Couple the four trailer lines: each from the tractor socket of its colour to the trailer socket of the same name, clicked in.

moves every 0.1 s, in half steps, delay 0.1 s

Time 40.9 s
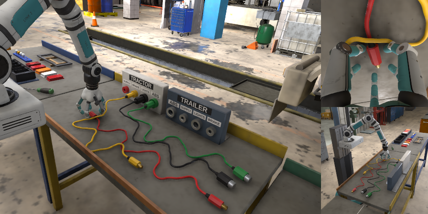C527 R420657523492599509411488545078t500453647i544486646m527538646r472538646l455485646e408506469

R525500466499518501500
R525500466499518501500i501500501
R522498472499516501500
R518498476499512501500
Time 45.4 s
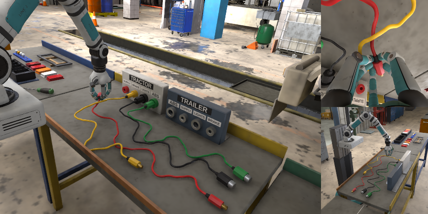C527 R431636531498600509457491590029t500485645i522496648m517525645r482514647l490496644e407497462

R511498550500536500500
R511498550501536499500
R511496550501536499500
R513496552501536499500
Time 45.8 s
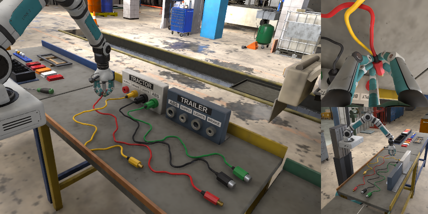C527 R433636543501600509482491598029t500485645i522496648m517525645r483514647l490496644e407503467

R511498550501536499500
R513500549501536499500
R514504545501536499500
R512508538503536500500
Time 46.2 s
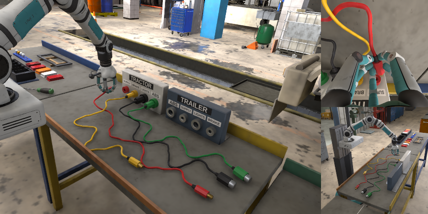C527 R436637555504600509509491599029t500485645i521496648m517525645r483514647l490496643e407510472

R513516528503536500500
R514524520503536500500
R515526516504530498500
R516522515503522497500
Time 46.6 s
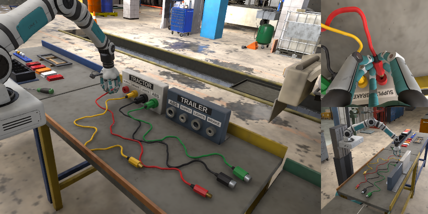C527 R439642561507599509535489593028t500485645i521496648m517525645r483513647l490496643e408518476

R513516512501514499500
R510510509
R506502502501502501500
R501498499
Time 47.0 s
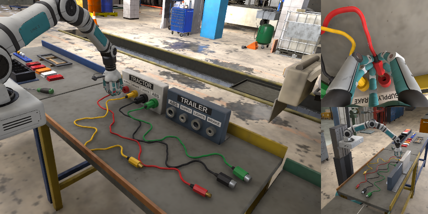C527 R442646564509599509542488590028t500485645i521496648m517525645r483513647l490496643e409524479

hold
hold
R503496503500500500500
R509496508500498500500
R513498512499498501500
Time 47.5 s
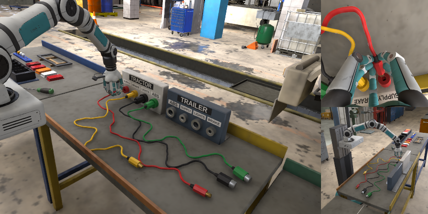C527 R442645564508599509542488590028t500485645i521496648m517525645r483513647l490496643e409525479

R515498513499498501500
R515496513500498500500
R515496513500498500500
R516494515
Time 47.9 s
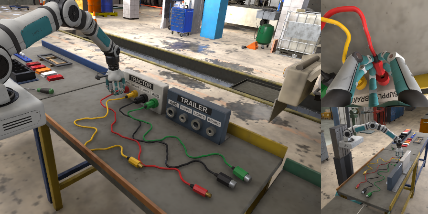C527 R445646568508599508540489591028t500485645i521496648m517525645r483513647l490496643e411530480

R516496515
R519494517l531512472
R519494517
R518492519r529471467
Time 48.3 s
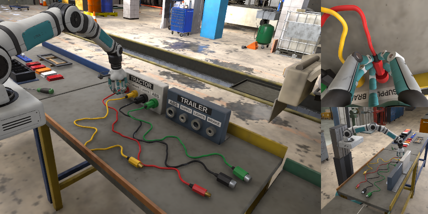C527 R448646570507599507539490592027t500484645i522494648m518523645r483512646l491495643e412535481

R518492516
R515492513
hold
R507494507
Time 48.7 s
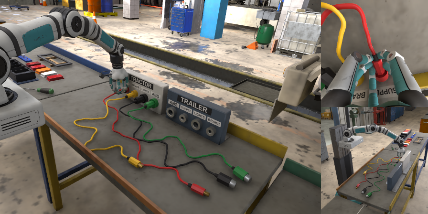C527 R449645572507600507539491592027t500483646i522493648m518522644r484510646l491493643e413539482

R501496499
R498496496
R497498495
Rr528472468
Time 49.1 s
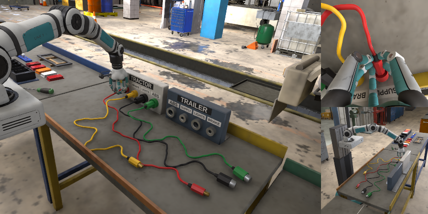C527 R449645571507599508539490591026t500484645i522494648m518523645r484510646l491494643e413536481

R498496496
hold
hold
R503498500t500525482i457512465m479471477r527473469l530511472
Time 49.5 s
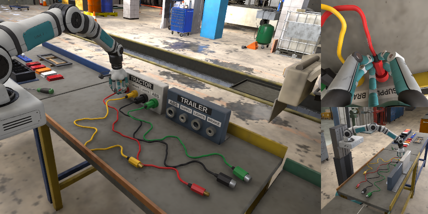C527 R448646571507599508539490591026t500485645i522495648m517524645r484510646l490496643e412535481

R504498501t500513490i470507478m485479486r520483481l517507484
R503498500501506499500t500488500i498498495m499498498r503507497l489498500
R498498496501512499500t500472502i520491499m509512502r489525501l468491504
R494496492500516500500t500473502i524491499m510516502r487529501l464490504
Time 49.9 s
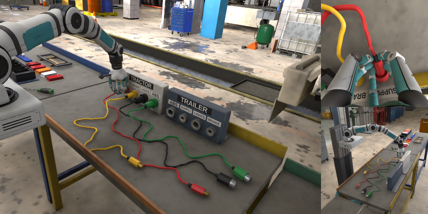C527 R449646571508599508540489591029t500481645i522493647m518524645r483511645l489495642e412536481

R492496491500516500500t500474501i524492500m510517502r487530501
R492496491500514500500t500490500i511497500m505508500r492518500l488496500
R491496489500512500500t500497500m501502500r496512500l497499500
R492496488500508500500t500502500m499499500
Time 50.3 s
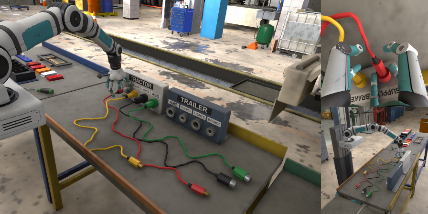C527 R447645570509599507550489586082t500451646i546485646m528540647r471539646l455485646e411534481

R491492486i499500500r501498500
R489486485r502494501
R486482482m500499500
R479474476r502496500
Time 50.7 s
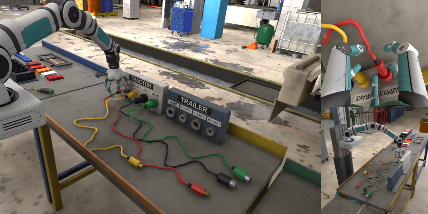C527 R446644568509599507553489584082t500453646i545485646m528539647r470544646l455485646e410530480

R471464469
R465458461r501499500
R462460458
R468466464
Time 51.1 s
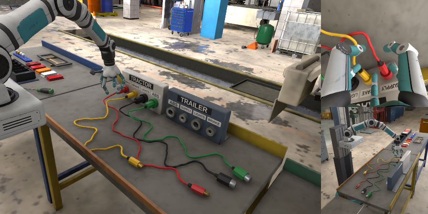C527 R441639563509599507553489584079t500453646i545485646m528538647r472539646l455485646e407518476

R479474473
R489484485
hold
hold
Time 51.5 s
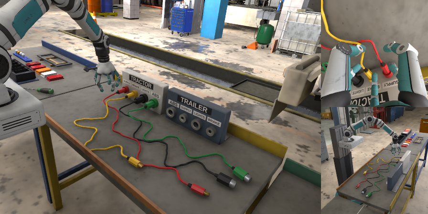C527 R435632556509599507553489584078t500453646i545485646m528538647r472538647l455485646e404510473

R500498497
B500499500
B500491500
B500476500
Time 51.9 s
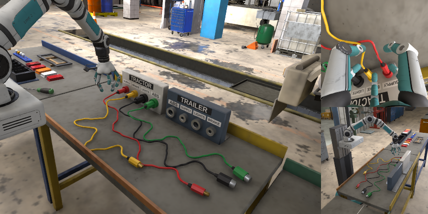C527 R434632556509599507553489584078t500453646i545485646m528538647r472538647l455485646e405510473

B499461500
B499451499
B499447499
B499451500
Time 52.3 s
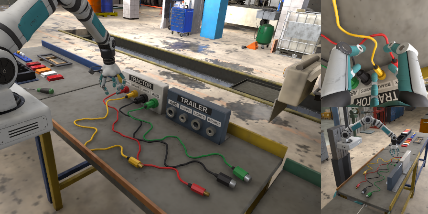C527 R446632546509599507553489584078t500453646i545485646m528538647r472538647l455485646e416509462

B500461500
B500476500
hold
hold
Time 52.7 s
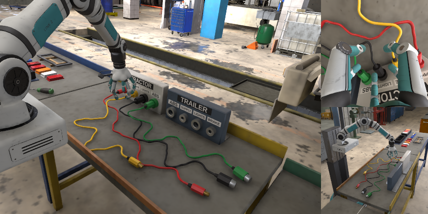C527 R459632534509599507553489584078t500453646i545485646m528538647r472538647l455485646e428510451

R511498488500506500500t500499500i501500500m501501500r499501500l499500500 B500500500
R532498467500514500500t500495500i504499500m503504500r497504500l496499500
R556496446500520503500t500494500i506498500m504505500r496505500l494498500
R569496438500526503500m503504500r497504500
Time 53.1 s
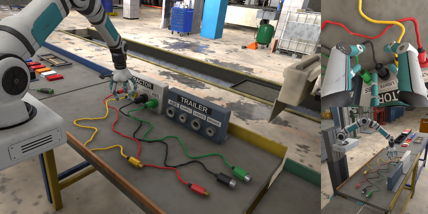C527 R461632531509599506557490581081t500452646i546485646m529539647r472539647l454485646e430509449

R573498433499530501500
R574498429500530500500
R576498426500530500500
R578498428499532501500
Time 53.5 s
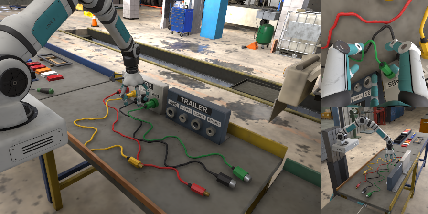C527 R477632517509600504573491567090t500447646i551483646m531543647r469543647l450483646e438505443

R579498429499532501500
R578498428500532500500
R576498426499530499500
R577498429499530499500
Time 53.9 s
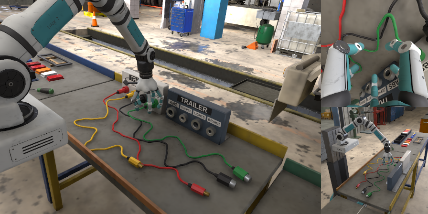C527 R494632502509600502587491548090t500447646i551483646m531543646r469543647l450483646e446503437

R577498429500532500500
R578498428500532500500
R578498428499532499500
R578498428499530499500
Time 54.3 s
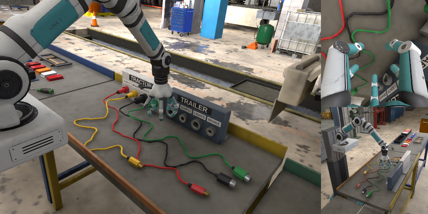C527 R511632487509600500596492526090t500447646i551483646m531543646r469543647l450483646e454503430

R577498429499530499500
R575498428499532499500
R577498429499532499500
R578498428499530499500
